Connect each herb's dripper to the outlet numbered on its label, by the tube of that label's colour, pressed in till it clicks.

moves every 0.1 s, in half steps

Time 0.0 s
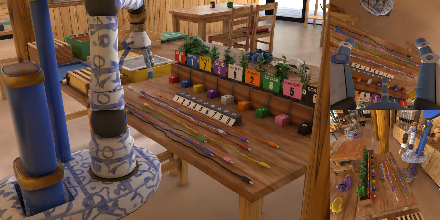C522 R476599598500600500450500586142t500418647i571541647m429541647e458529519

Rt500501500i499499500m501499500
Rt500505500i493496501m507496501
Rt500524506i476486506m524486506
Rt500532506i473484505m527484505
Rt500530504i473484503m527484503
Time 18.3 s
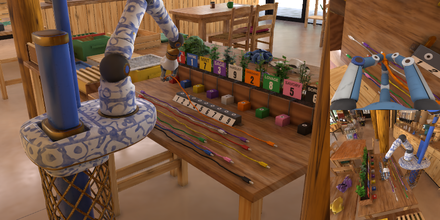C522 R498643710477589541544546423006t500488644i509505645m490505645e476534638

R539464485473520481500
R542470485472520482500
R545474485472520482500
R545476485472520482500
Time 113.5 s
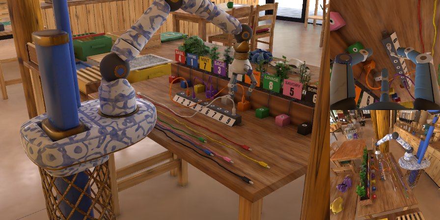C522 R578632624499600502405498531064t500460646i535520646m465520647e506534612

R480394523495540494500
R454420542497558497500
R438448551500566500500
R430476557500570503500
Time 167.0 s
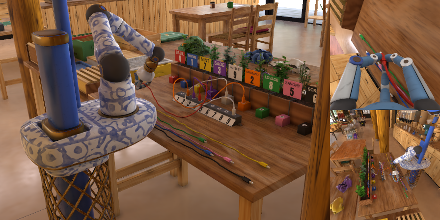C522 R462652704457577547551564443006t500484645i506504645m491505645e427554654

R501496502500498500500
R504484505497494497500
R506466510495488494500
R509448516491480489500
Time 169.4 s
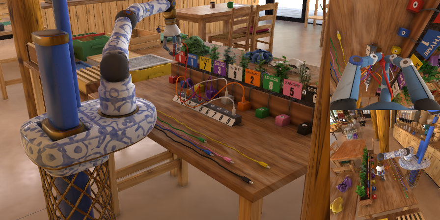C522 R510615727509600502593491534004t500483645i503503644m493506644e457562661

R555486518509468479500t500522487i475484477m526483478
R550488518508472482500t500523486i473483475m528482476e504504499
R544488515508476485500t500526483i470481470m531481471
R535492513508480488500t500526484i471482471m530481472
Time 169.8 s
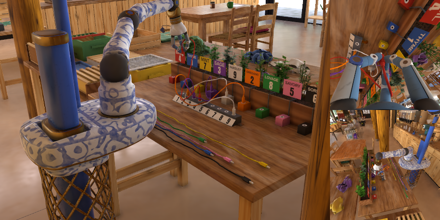C522 R523612732521597511581476553004t500484645i503503644m493506644e459562661

R525494508506484492500t500522487i475484477m526483478
R514496504
R507498502503498497500
hold
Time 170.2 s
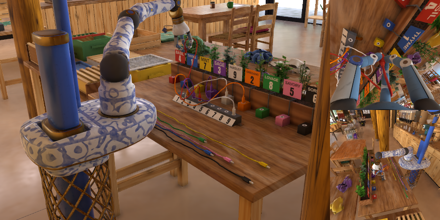C522 R525611733523596515578473557004t500483645i503503644m493505644e459562661

hold
hold
hold
B500502500
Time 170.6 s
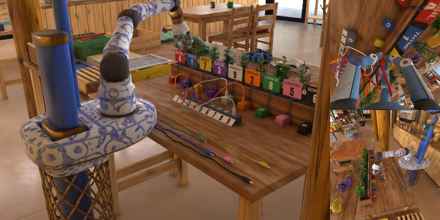C522 R525611733523596515577472557004t500483645i503503644m493505644e459561661

B500508500
B500518500
B500527500
R497500503 B500534500
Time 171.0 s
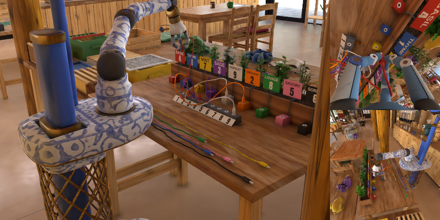C522 R520611739523596515577472557004t500483645i503503644m493505644e455561666

B500540500
B500543500
B500544500
B500543500
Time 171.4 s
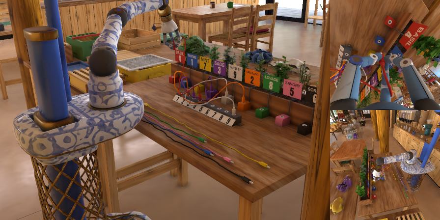C522 R510611754523596515577472557004t500483645i503503644m493505644e445561681

B500540500
B500534500
B500527500
B500519500
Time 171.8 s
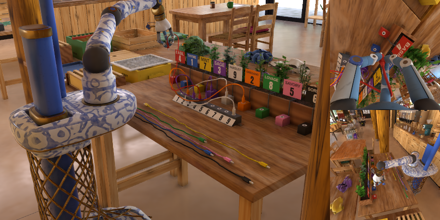C522 R502611765523596515577472557004t500483645i503503644m493505644e436561693

B500510500
hold
hold
hold
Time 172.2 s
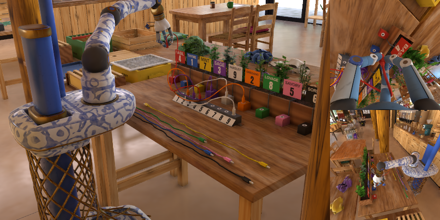C522 R501611766523596515578472557004t500483645i503503644m493505644e435561695

hold
hold
hold
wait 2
R503520503
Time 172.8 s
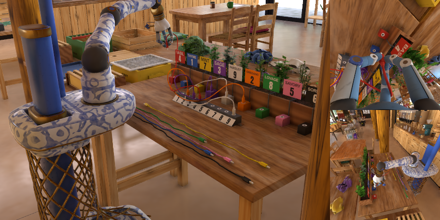C522 R501611767523596515577472557004t500483645i503503644m493505644e435561695

R505544506
R509566511
R512578511
R515590514502500499500
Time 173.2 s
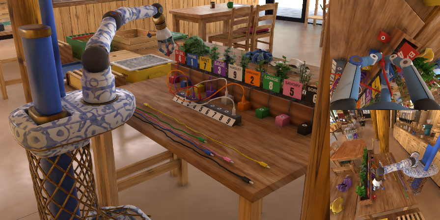C522 R503626769523596515577472557004t500483645i503503644m493505644e436567697

R516598518503500497500
R517594520502500496500t500525484i472482472m529482473e511558509
R517580517503500495500t500528482i469481468m532480469e510558512
R514560517505500496500t500531479i466479463m535479464e510544505
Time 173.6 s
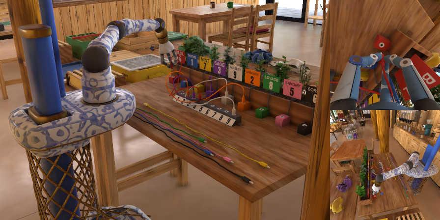C522 R507645773526595516577469556004t500484645i503503644m493505644e439579699

R513542515505500496500e511528501
R509522511t500529481i468480466m533480467
R503508503502498499500t500523486i473483475m528483476
Rt500522487i475484477m526484478
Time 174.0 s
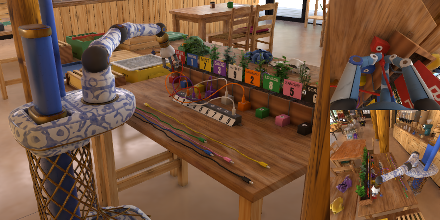C522 R508649774527594518576467556004t500483645i503503644m493505644e441583699

R500498500502500499500
hold
hold
R500502503494500508500
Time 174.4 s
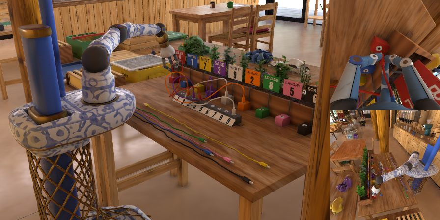C522 R508649775528594518576467556004t500483645i503503644m493505644e440583699

R502506506490500516500
R505508503489500518500t500524486i473483475m528483476
R502504499t500527483i470482470m531481471
R499502493t500529480i468480465m534479466
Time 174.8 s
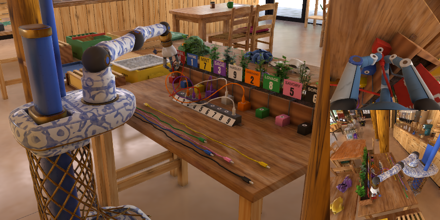C522 R509651775519597512579477557004t500483645i503503644m493505644e461590694

Rt500529481i468480466m533480467e507502496
Rt500524486i473483475m528483476e513506494
Rt500522487i475485477m526484478e518508493
Re518508493
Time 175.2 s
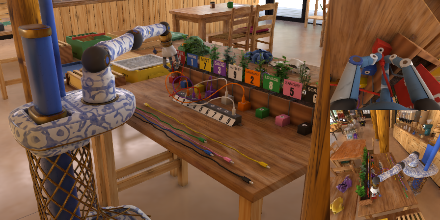C522 R508650775519597512579478558004t500483645i503503644m493505644e459590695

Re518508493
Re518508493
Re518508493
R499502498
R499504498498500501500
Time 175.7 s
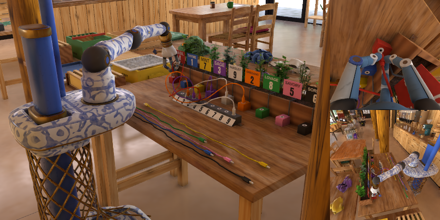C522 R508651775519597512579478558004t500483645i503503644m493505644e458589695

Re512506495
R503502497t500524486i474483475m528483476e502502499
Rt500523487i474484476
Rt500522487i475484477m526484478
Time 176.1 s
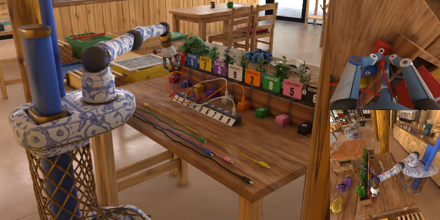C522 R508651775518598512579478558004t500483645i503503644m493505644e460590695

hold
hold
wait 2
R500500497
hold
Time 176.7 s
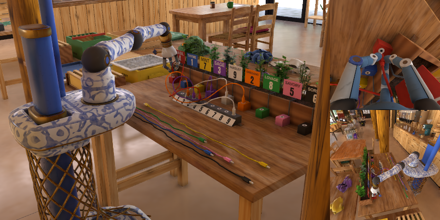C522 R508651774518598512579479558004t500483645i503503644m493505644e459590695

hold
hold
Rt500520489i478486481m523486481
Rt500511495i492494492m511493492
Rt500499500i509504501m495502500
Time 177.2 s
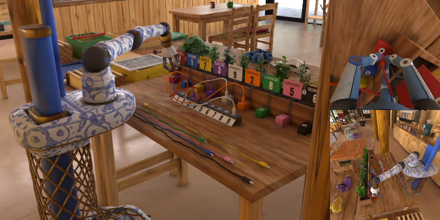C522 R508651774518598511579479558005t500483645i503503644m492505644e459590695

Rt500495501i516508502m489506502
Ri517508503m487505503
Rt500495502i512506503m488505502
Rt500498501i504502501m492503501
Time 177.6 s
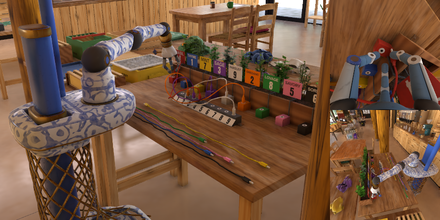C522 R508651774518598511579479558030t500477647i520511647m479512647e459590695

Rm498501500
Rt500501500m502499500
hold
Rm503499500
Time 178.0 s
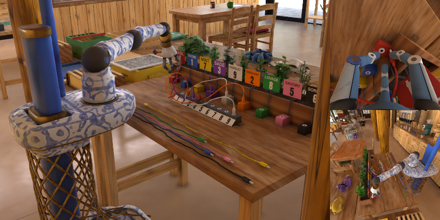C522 R508651774518598511579479558029t500478647i520511647m480511647e459590695

hold
hold
R499502496503500500500
R498504494
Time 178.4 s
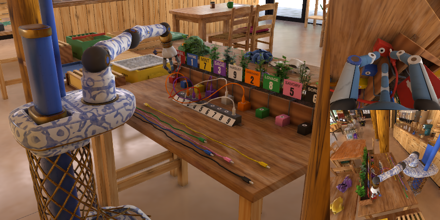C522 R508652774518598513579478557028t500478647i520511647m481511647e456588696

R495502494502502499500
hold
R502500499500500500500
hold
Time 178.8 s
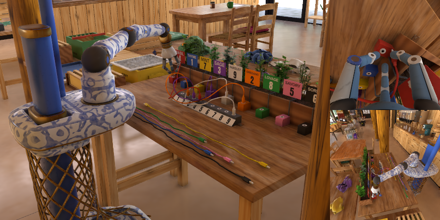C522 R508652773518597513579478557028t500478647i520511647m481511647e452587697

hold
hold
Rt500506500i495498500m505497500
R502498499
Rt500506500i495498500m505497500
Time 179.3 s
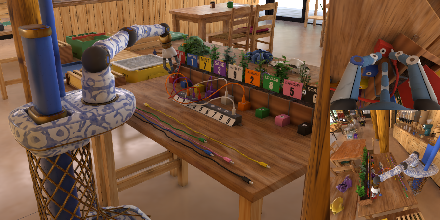C522 R508652773518598513579478557019t500483647i516509647m485509647e452587697

Rt500506500i495497500m505497500
R500500500t500506500i496497500m505497500
Rt500506500i495497500m505497500
Rt500506500i495497500m506497500
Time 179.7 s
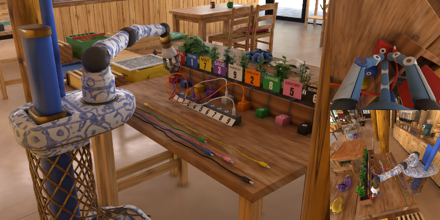C522 R508652773518598513579478557007t500490647i511506647m490505647e452587697

Rt500506500i495497500m506497500
Rt500506500i495497500m506497500
Rt500506499i495497499m506497499
Rt500507499i494496499m507496498
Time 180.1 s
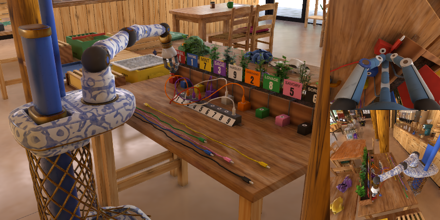C522 R508652773518598513579478557000t500494648i508505648m493505649e452587697

Ri493496499
hold
Rt500502498i496497498m503497498
Rm503497497
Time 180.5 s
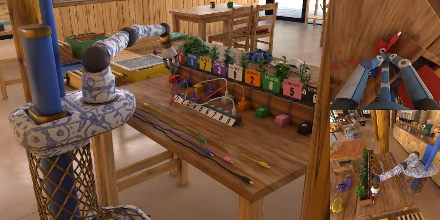C522 R508652773518598513579478557000t500494649i507504649m493505649e452587697

hold
hold
Rt500503498
Rm504497498
Ri496497498
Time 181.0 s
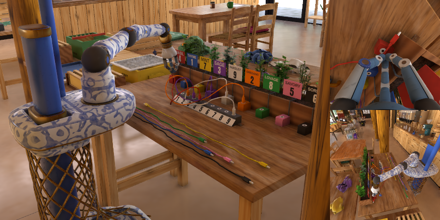C522 R508652773518598513579478557000t500493648i507504648m493504648e452587697

Rt500504498i495497497m505497497
hold
hold
Rt500505498i495497497m505497497
Rm506497497
Rt500504498
Rm505497497
Ri495497497
Rm506497497
Ri494497497m506496497
Rt500504498
hold
hold
Rm506497497
hold
hold
hold
hold
hold
hold
Ri495498497
hold
hold
Rt500504498i494497497
hold
Rt500504498
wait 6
R500502500t500503498
R500508500
R502512499t500504497m506497496
R502512499i493497496
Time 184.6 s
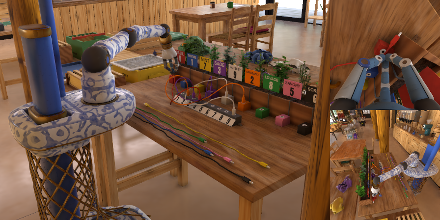C522 R508653773518598513579478557000t500493647i507504648m494504648e452588697

R500510500
R500508500
R500508500
R500508500
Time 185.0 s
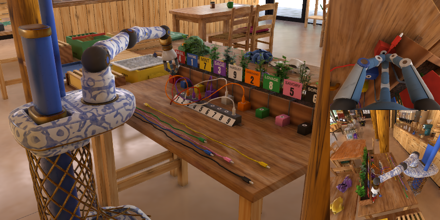C522 R508656773518598513579478557000t500493647i506504647m494504647e452589697

hold
R500502500
Rt500517492i482490488m520489488
Rt500529482i468482472m534480471
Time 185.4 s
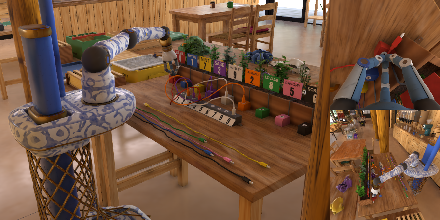C522 R508656773518598513579478557000t500494647i506504647m494504647e452589697

Rt500538470i459476453m543475452
Rt500537470
Ri459476454m542474452
Rt500536471
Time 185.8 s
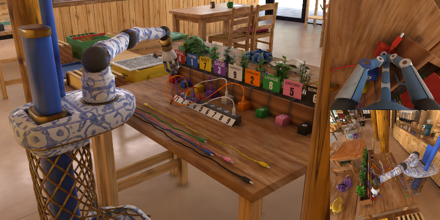C522 R508656773518598513579478557000t500497646i505505647m496505647e452589697

Rt500536471i459475454m542473452
R500498500
R500496500
R500494500m542473451
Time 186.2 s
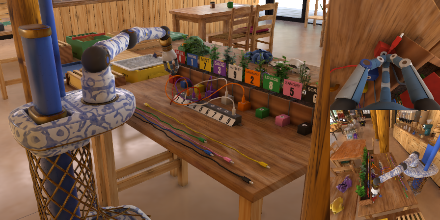C522 R508656773518598513579478557000t500497647i505505647m496505648e453589697

R500494500
hold
hold
R500498500t500505496i489493494m509492493
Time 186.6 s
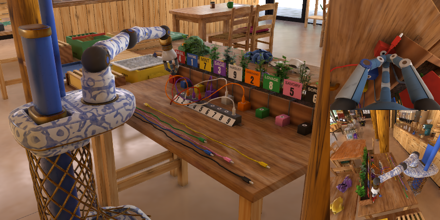C522 R508655774518598513579478557000t500497647i505505647m496505648e453589697

Rt500504497i491494495m507494494
Rt500503496i492495495
Rt500510493i485492490m515491490
Rm514492490
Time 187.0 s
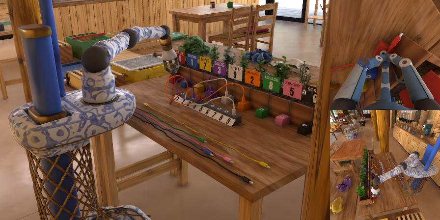C522 R508655774518598513579478557000t500494646i506504647m494504648e453589697

R499494498500500497500t500503498i494498497m506497497
R494482500499500490500i495498497m505497497
R493476501498500486500
Rm505497497
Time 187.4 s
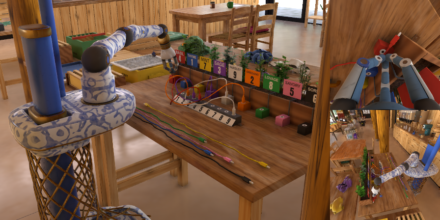C522 R508653774522597513578475557000t500493646i507504647m494504648e447586698

hold
R502506499
R499510498
R500514500
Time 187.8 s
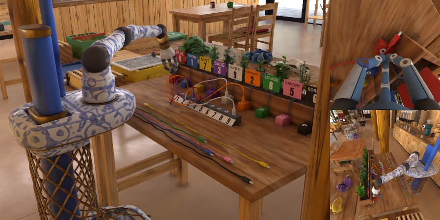C522 R508653773525596512577473557000t500493646i507504647m494505648e446586699

R500512500
R500510500m505497497
R499508498i495498497
R500508500
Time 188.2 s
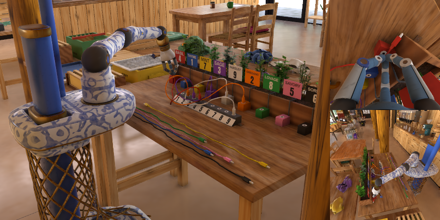C522 R507655773525596512577473557000t500493646i507504647m494505647e446588699

R500506500
Rt500503498
R500500500t500512496i488493494m513492493
Rt500525486i472484478m529483477
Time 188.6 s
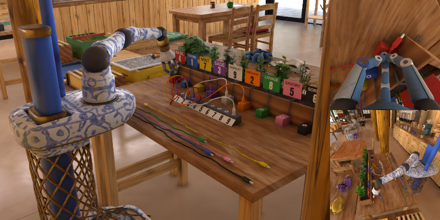C522 R507656774525596512577473557000t500494646i507504647m494504647e446588699

Rt500536474i461478459m540476458
Rt500537470i459476454m542474452
hold
Rt500535471
Ri459475454
hold
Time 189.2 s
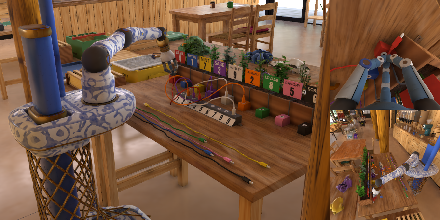C522 R507656774525596512577473557000t500497646i505505647m496506647e446588699

R500498500t500536471i459474454m542473452
R500496500
R500494500
R500494500
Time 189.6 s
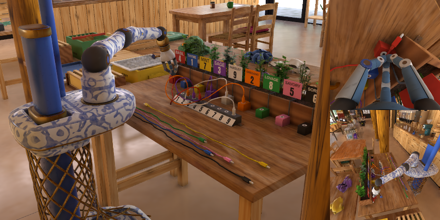C522 R507656774525596512577473557000t500498647i506505647m496506648e446588699

Rm542472451
Ri459474453
Rt500500499i496496498m503495497
R499498498t500498499i498498499m501497498
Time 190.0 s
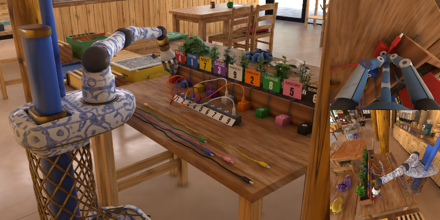C522 R507655774525596512577473557000t500497647i506505648m496506648e447588699

Ri497498498
R500498500t500507495i489494493m511493493
hold
Rt500504498i494497497m506496497
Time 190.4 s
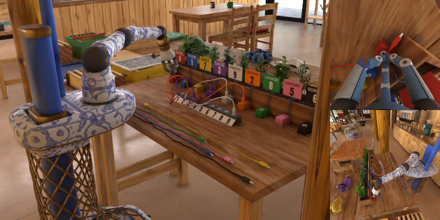C522 R507655774525596512577473557000t500494646i506504648m494505648e446587699

R502498499500500503500i494497497m505497497
R507490499502500514500
R513478497505500525500
R513480497504500520500
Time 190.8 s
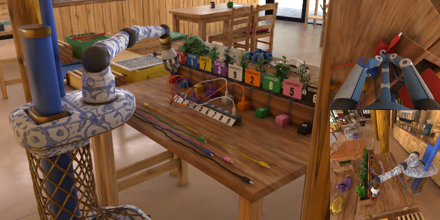C522 R508654774519597513579477557000t500494647i507504648m494505648e454587697

hold
R499504498
R498508501
R500510500t500503498
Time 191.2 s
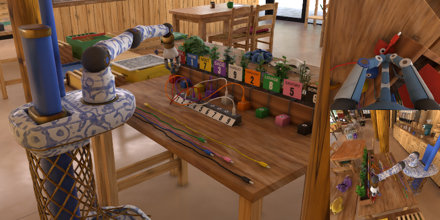C522 R509653773512598514580482557000t500494647i507504648m494505648e458589695

R502512499
R500510500i494497497
R500508500
R502508499
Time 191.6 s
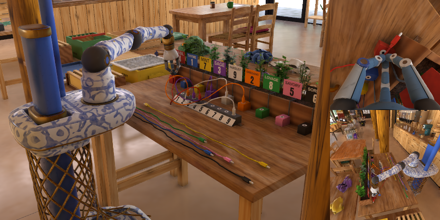C522 R509655773512598514580482557000t500493646i507504648m494505648e459590695

R499508498
hold
R500502500t500512495i488493492m514492492
Rt500526485i472484477m530482476
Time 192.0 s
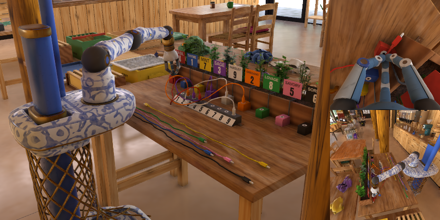C522 R509656773512598514580482557000t500494646i506504648m494505648e458590695

Rt500536474i461477458m541476457
Rt500537471i459476454m542474452
hold
hold
